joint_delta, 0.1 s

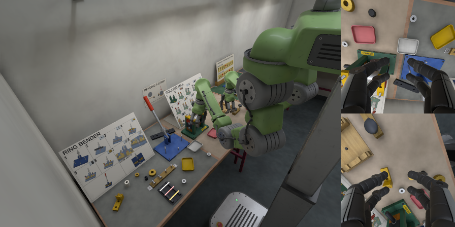R joints 15 -17 41 86 55 -142 -111, 420 -289 110, 0 0 -100, -87 49 0, 39, tips 18 -27 146, 18 27 146, -18 28 147, -18 -27 146. L joints -27 -15 55 77 117 148 63, 439 28 177, 8 2 -100, -12 99 1, 35, tips 18 26 146, 18 -25 146, -18 -26 146, -18 26 146. Torso joints 827. Base. Camera -61 698 841, 61 -55 -58, -71 -71 -7

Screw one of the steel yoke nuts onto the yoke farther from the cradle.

R499502499499498501500499t500500500i500500500m500500500r500500500 L483397469629507471569500t500499500i500501500m500500500r500500500 B500500500
